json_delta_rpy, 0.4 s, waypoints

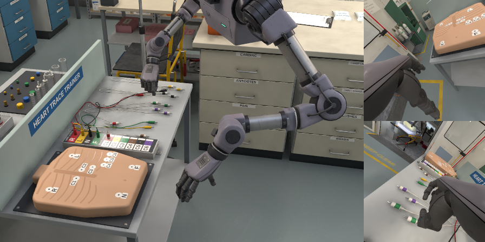R 215 -351 69, 0 9 -100, 58 81 7, 11, tips 15 28 109, 22 65 109, 5 43 74, -11 40 66, -27 38 59. L 329 382 140, 0 0 -100, -100 0 0, 96, tips 15 12 123, 26 -105 124, 5 -106 125, -16 -106 122, -40 -102 103. Base. Camera 736 1254 1044, -32 -77 -56, -92 39 -1

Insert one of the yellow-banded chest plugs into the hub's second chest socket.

{"right": {"position": {"x": -124.8, "y": -104.3, "z": -38.7}, "rotation": {"roll": 4.3, "pitch": 20.7, "yaw": -7.3}, "grip": 0.11, "thumb": {"thumb_x": 0.2, "thumb_y": 0.2, "thumb_z": -0.5}, "index": {"index_x": -0.3, "index_y": -0.1, "index_z": 0.0}, "middle": {"middle_x": 0.0, "middle_y": -0.1, "middle_z": 0.4}, "ring": {"ring_x": -0.1, "ring_y": 0.0, "ring_z": -0.1}, "little": {"little_x": -0.3, "little_y": -0.1, "little_z": 0.1}}, "left": {"position": {"x": 0.0, "y": 0.6, "z": 0.2}, "rotation": {"roll": 0.2, "pitch": 0.0, "yaw": 0.0}}, "base": {"forward": -0.1, "left": -0.1, "turn_left": 0.0}}
